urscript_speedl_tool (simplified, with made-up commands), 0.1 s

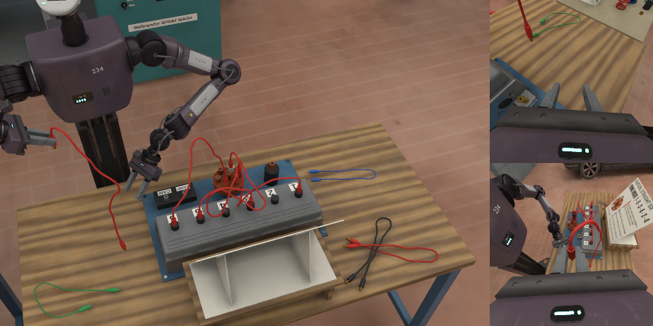R -519 1044 981, 71 59 38, 47 0 -88, 14. L -379 1476 1136, -46 69 -55, -76 0 64, 46. Base. Camera 1590, 1 76 65, 100 -1 0

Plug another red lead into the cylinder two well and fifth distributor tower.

right: speedl(in_tool([-0.088, -0.078, 0.092, 0.01, -0.23, 0.08]), a=5)
right: rq_move(255)
left: speedl(in_tool([-0.002, -0.002, -0.002, 0.00, 0.00, 0.00]), a=5)
left: rq_move(149)
set_base([0.000, 0.000, 0.00])
